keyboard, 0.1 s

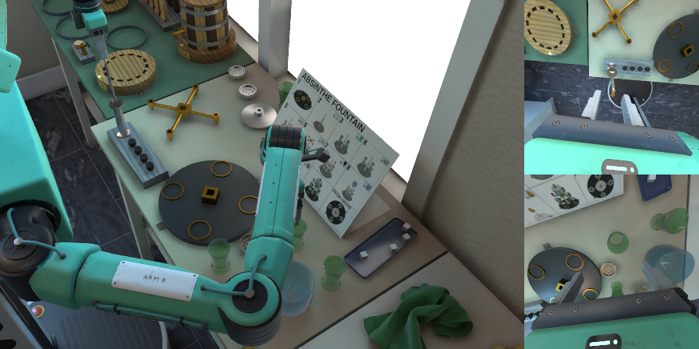R 58 1002 769, 0 100 0, 46 0 -89, 110. L -407 834 1139, 0 100 -2, 47 -2 -89, 40. Base. Camera 1174, 1 76 65, 100 -1 0

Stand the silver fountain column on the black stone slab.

L> d2 f6
